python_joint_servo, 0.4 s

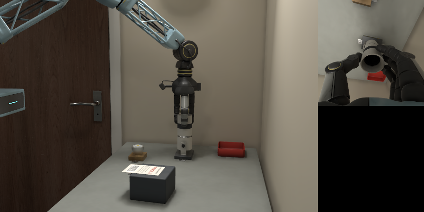R joints -34 52 -6 75 6 53 -68, 760 413 994, 0 0 -100, -9 100 0, 52, tips 0 -35 175, 30 22 175, 0 40 178, -30 28 177. Torso joints 597. Camera 858 -1001 1272, -14 98 -15, 99 14 0
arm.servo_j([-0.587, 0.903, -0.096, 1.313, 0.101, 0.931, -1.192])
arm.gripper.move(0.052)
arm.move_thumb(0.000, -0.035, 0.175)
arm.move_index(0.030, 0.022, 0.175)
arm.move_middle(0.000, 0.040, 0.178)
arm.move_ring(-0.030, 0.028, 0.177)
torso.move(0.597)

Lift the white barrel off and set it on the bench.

arm.servo_j([-0.468, 0.900, 0.105, 1.307, -0.100, 0.932, -1.872])
arm.gripper.move(0.037)
arm.move_thumb(0.000, 0.001, 0.161)
arm.move_index(0.030, 0.016, 0.173)
arm.move_middle(0.000, 0.009, 0.170)
arm.move_ring(-0.030, 0.013, 0.172)
